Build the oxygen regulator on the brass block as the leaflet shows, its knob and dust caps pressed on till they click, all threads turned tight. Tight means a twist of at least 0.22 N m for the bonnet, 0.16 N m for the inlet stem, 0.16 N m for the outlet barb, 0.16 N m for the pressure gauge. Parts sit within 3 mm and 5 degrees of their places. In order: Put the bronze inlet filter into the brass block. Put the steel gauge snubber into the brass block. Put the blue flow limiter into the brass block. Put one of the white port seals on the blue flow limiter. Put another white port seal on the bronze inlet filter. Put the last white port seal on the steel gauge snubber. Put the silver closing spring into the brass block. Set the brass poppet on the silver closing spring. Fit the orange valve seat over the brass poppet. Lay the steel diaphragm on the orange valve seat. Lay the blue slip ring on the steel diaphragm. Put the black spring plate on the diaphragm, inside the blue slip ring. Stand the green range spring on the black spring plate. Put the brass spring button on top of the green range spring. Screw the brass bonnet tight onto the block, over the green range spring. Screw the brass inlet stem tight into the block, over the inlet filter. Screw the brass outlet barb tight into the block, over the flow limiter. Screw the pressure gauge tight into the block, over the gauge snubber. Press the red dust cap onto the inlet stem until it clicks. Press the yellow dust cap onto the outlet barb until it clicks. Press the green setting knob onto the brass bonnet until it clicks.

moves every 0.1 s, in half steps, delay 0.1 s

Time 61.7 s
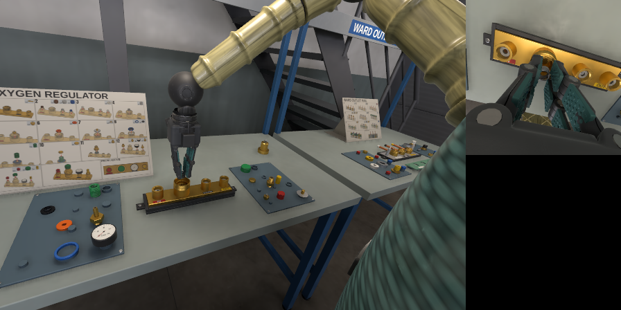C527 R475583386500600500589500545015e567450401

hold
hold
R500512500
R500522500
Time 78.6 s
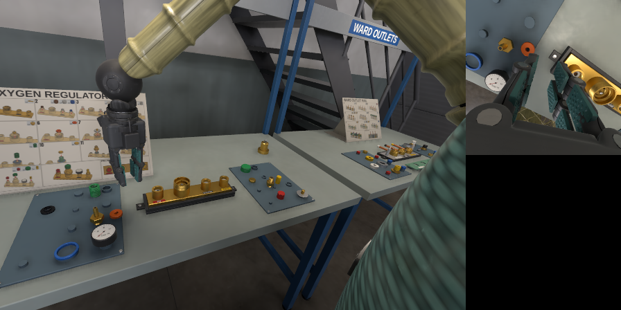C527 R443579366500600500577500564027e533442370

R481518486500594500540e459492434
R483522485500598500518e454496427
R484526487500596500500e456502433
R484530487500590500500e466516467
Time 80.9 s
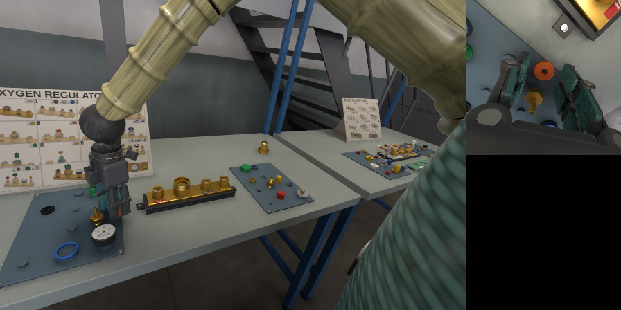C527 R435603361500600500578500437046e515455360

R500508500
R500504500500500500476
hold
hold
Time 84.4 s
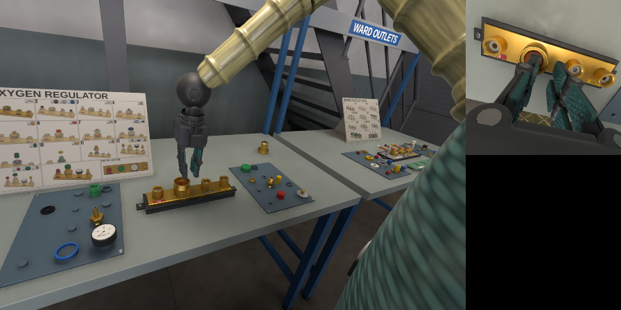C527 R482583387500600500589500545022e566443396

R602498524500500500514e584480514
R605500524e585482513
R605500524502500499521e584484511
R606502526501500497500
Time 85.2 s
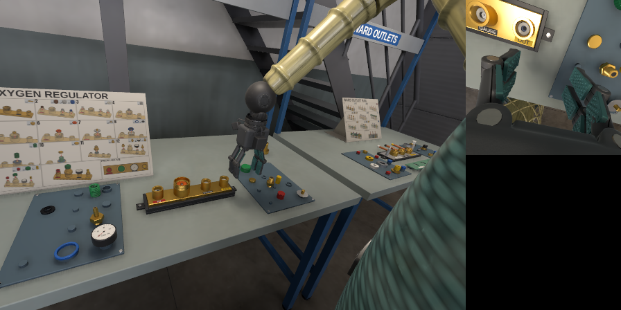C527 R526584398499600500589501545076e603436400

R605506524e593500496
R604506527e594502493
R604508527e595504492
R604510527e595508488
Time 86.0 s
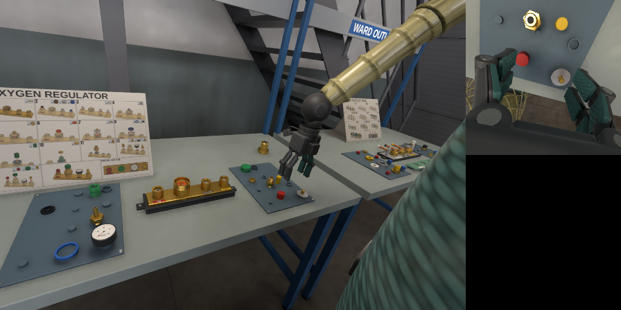C527 R570587408499600500589501545080e647439396

R550518515e532510493
R527520508e507508503
R509520503e489506509
R500516500
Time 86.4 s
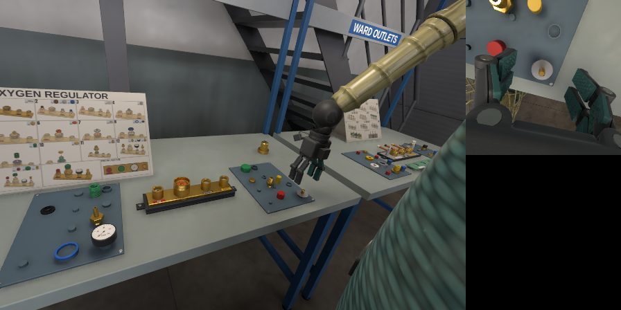C527 R580592410499600500589501545080e655441395

R498508501
R500502500
R500500500
hold
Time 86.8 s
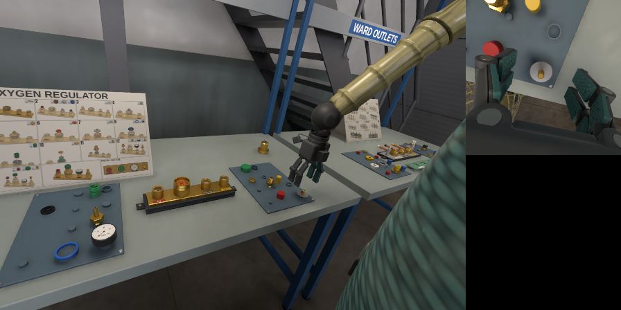C527 R580593410500600500589500545080e653442396

hold
hold
R501510497500500500460
R501522497500500500460
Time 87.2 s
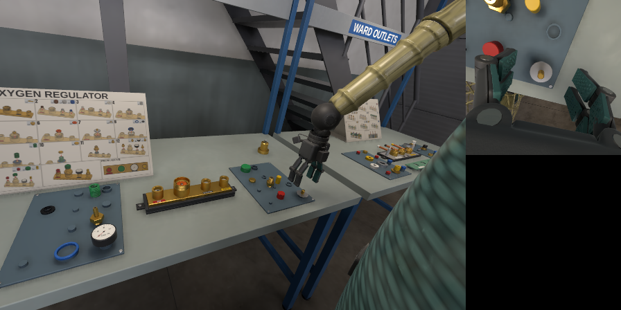C527 R579594410500600500589500545080e653442396

R499530498500502500460
R500530500500502500460e484516520
R502524499500500500483e491516515
R499514498e494510509
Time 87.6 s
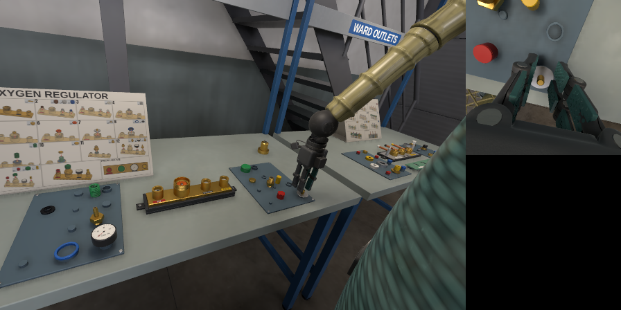C527 R580600410500600500590500544026e649444400

R499508498
R499504498500500500481
hold
hold
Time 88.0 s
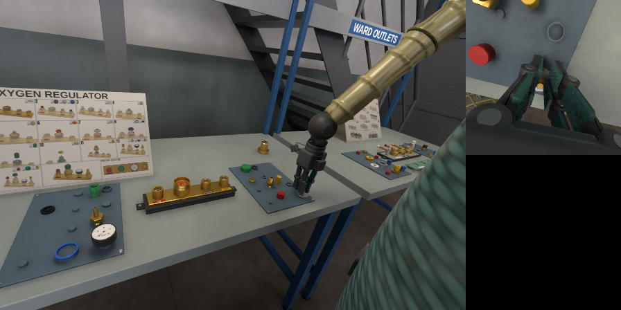C527 R580602410500600500590500545011e648446401

hold
hold
hold
R497484499
R492468498
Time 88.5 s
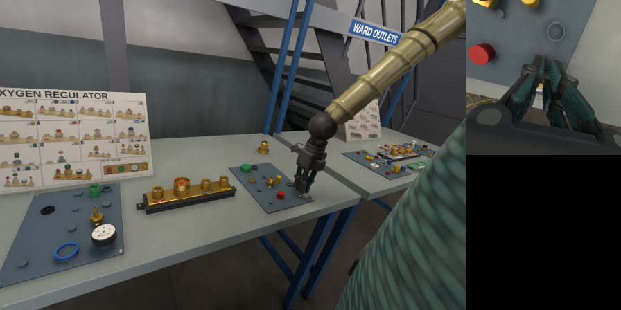C527 R580601410500600500590500545011e648446401

R468458492e494480487
R440456485e468480495
R414462482e440480504
R400470480e423486510
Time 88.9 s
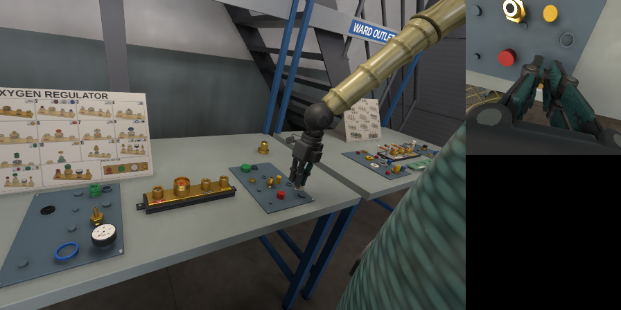C527 R573594409500600500590500544011e646441399

R394476477e413490514
R394480477e411492511
R392482478e410496509
R391484476e411498506
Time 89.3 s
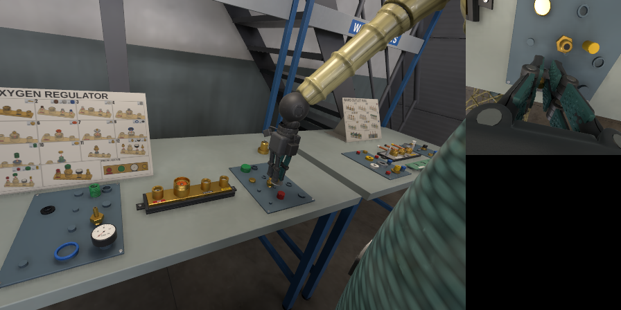C527 R548588404501600500590499545011e627438401

R391486476e410500505
R391488476e413504502
R392490478e412508501
R390490479e412510498
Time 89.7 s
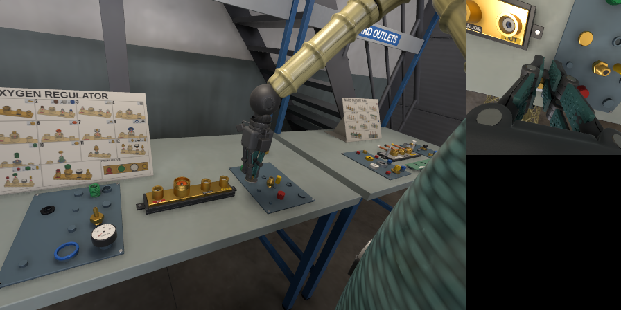C527 R525585399501600500590499545011e607437402

R390492479e413512495
R392492478e415514494
R392492478e415516491
R392494478e417518490
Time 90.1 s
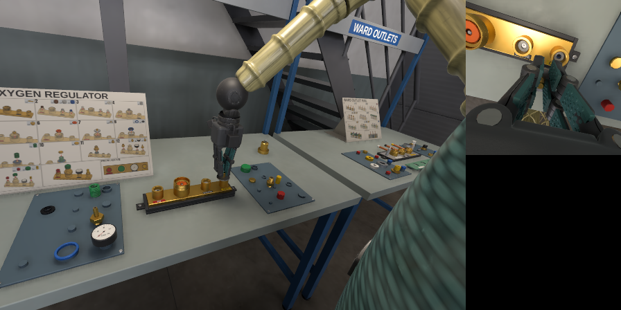C527 R501583394501600500590499545011e588440401

R400498480e424520490
R410498483e433520489
R428500485
R443500487
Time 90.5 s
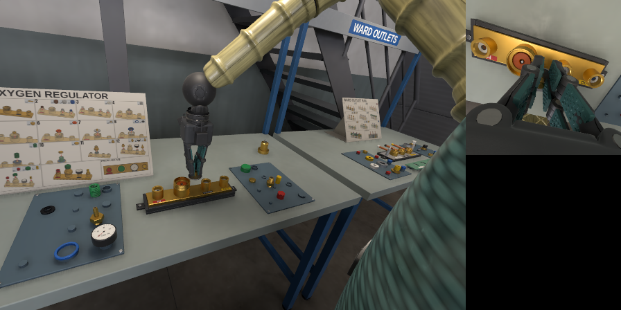C527 R483583391500600500589500545011e571444398

R460504490
R476506497500500500500
R490508499
R498506501
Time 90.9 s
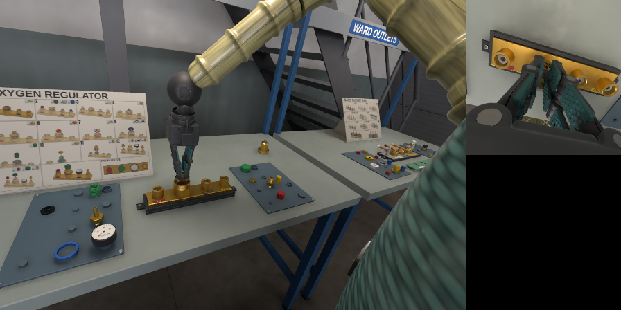C527 R473584389500600500589500545011e563446397

hold
hold
hold
R499510498
R501522497
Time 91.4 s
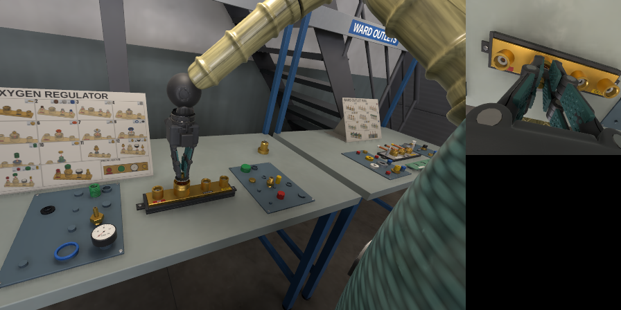C527 R473584389500600500589500545011e562447397

R502524499e494516509
R500516500e498514508
R500508500e498506504
R500504500e497502499
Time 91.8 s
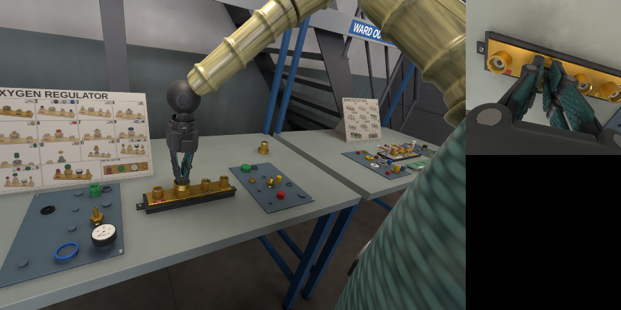C527 R473589389500600500590500545011e561449398

R499502498e498500501
hold
hold
hold
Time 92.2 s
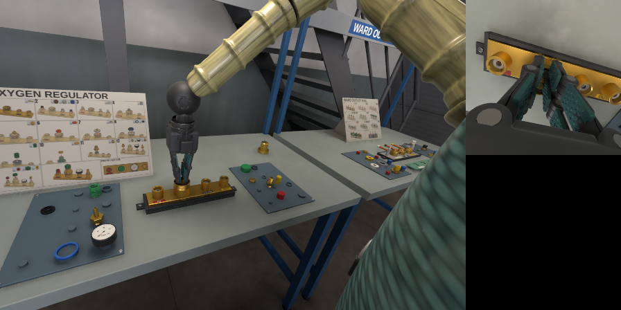C527 R473589389500600500589500545011e560449398

R502500499500500500517
hold
hold
hold
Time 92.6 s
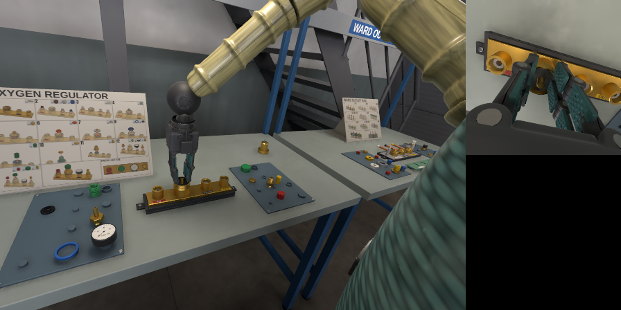C527 R473589389500600500589500545028e560449398

R500500500
R500488500
R496472498500502500500
R483464478500512500500
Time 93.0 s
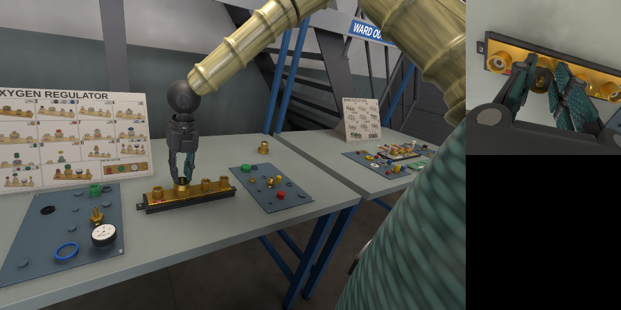C527 R473588389500600500590500544028e561449398

R465468454500524500505
R446480433500534500500e444478448
R435492420500540500522e431484440
R435500416499544498500e422488432
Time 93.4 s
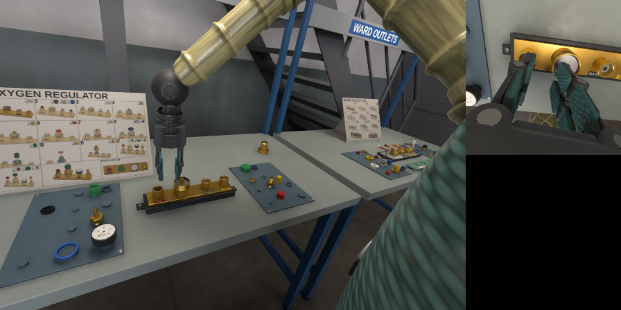C527 R465582378500600500597500526037e555444390

R435504416499546498529e420490426
R434508414500546500500e423494424
R435510416500544500515e428500423
R436512418498542501500e429504422
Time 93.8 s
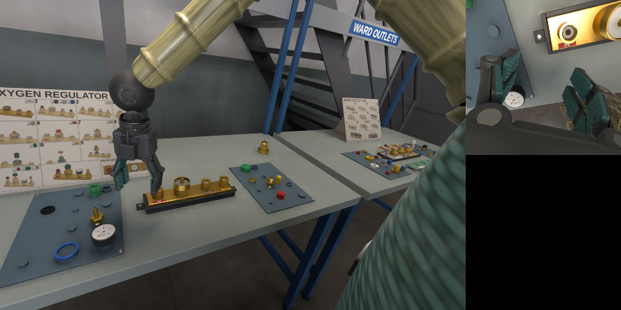C527 R450583360501600500600499492077e537442374

R436514418498544501500e431506421
R436516418500544500500e433512420
R436518418500542500500e439518425
R443520425501538502500e450528449
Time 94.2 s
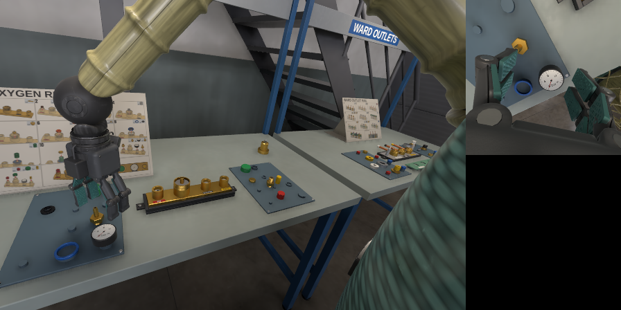C527 R436587343501600500592499461080e522444357

R451522437499534503500e460536479
R462526453498526501500e470540498
R474528467498518501500e476540507
R488526482e487530513
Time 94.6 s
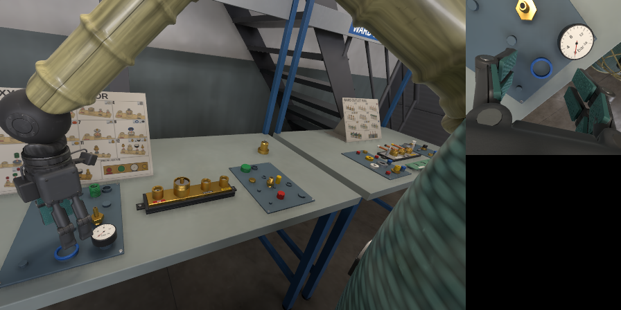C527 R426592330501600500580499441080e512451350

R496520493501502502500e494522516
R500514500
R500508500
R500504500
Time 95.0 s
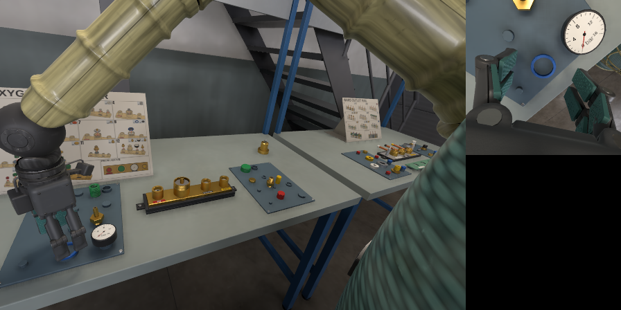C527 R425596329500600500579500439080e510456352

hold
hold
hold
hold
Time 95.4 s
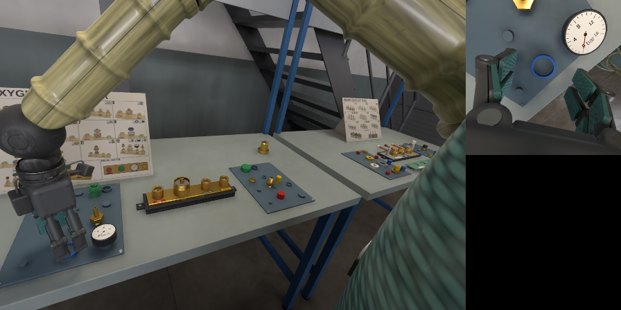C527 R425596329500600500579500439080e510456352

R500510500500500500477
R500520500
R500526500
R500526500
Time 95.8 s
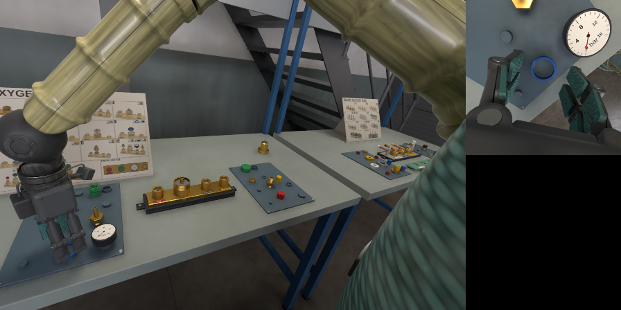C527 R425599329500600500579500439057e509458352

R500520500e495518511
R500514500e499518520
R500508500e502516521
R502504499500502500477e501512516
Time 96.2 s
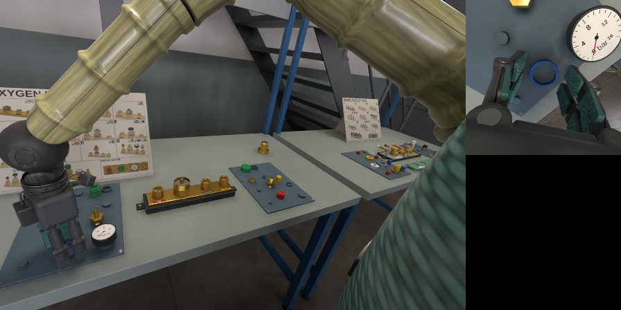C527 R425603329500600500579500439057e508461354

Re502506511
R500500500500500500500
hold
hold
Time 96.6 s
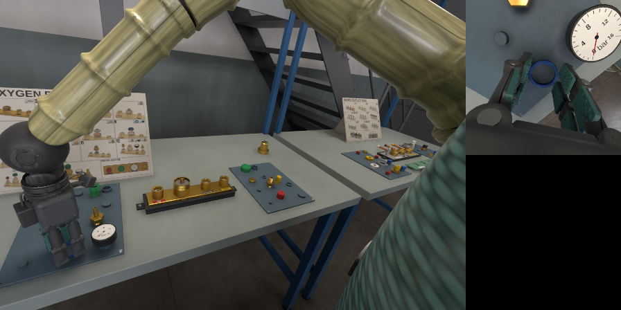C527 R425603329500600500579500438041e508463357

hold
R502486499500500500490
R503468501
R509448511500496500500
R520438523500490500500
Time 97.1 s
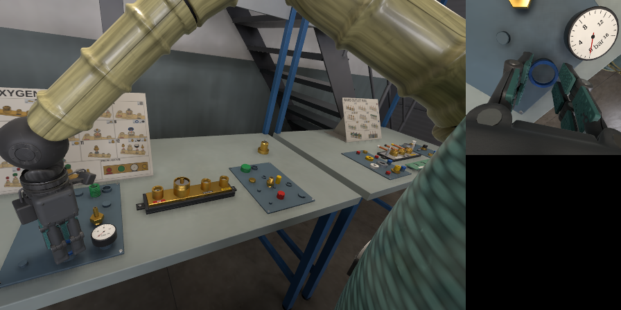C527 R425600329500600500579500438040e509461356

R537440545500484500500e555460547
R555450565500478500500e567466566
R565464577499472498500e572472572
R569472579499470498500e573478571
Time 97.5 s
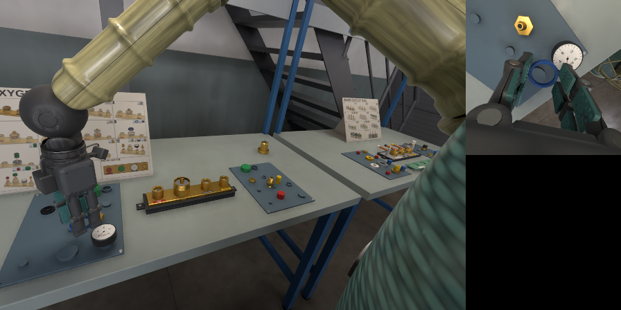C527 R433588338499600500585501448040e520452365

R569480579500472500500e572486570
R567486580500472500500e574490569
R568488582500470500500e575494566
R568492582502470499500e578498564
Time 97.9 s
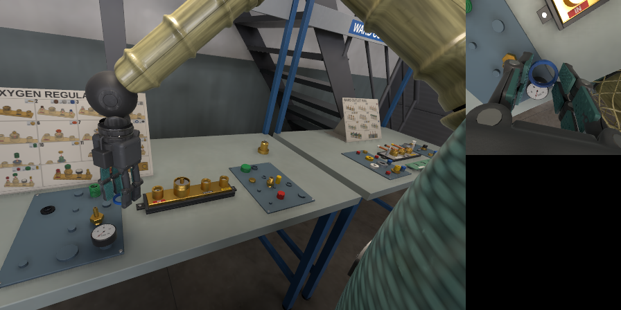C527 R448583354499600500595501467040e537448380

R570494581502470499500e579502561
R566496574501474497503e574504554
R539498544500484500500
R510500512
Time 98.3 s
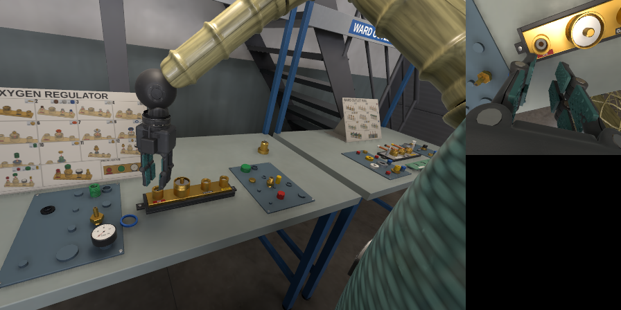C527 R463582372500600500599500489031e554448393

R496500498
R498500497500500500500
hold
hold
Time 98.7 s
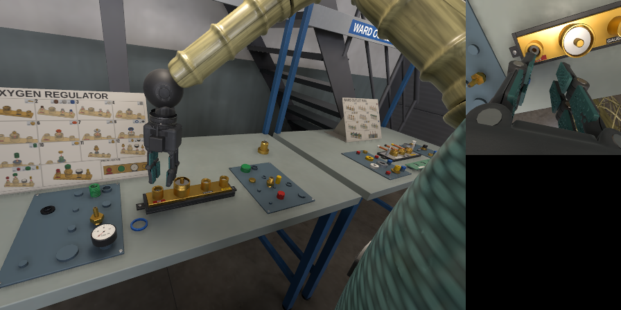C527 R464582373499600499600501491034e556449395

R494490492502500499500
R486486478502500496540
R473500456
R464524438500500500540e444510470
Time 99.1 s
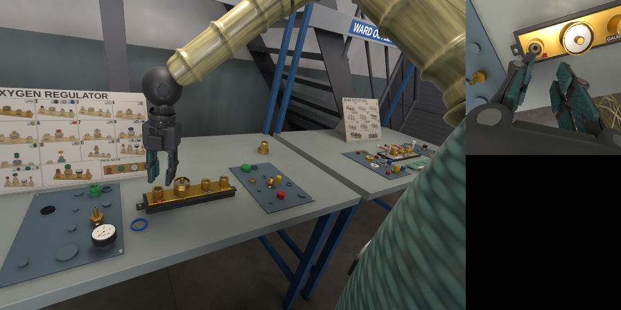C527 R463580371500600500600500491034e554447393

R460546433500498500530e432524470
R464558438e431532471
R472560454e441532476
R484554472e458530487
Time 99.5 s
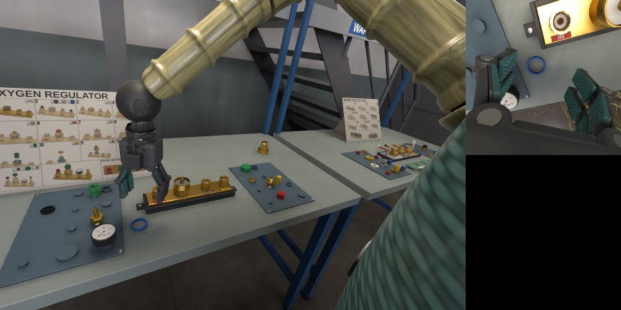C527 R455589358501600500600499492080e540452386

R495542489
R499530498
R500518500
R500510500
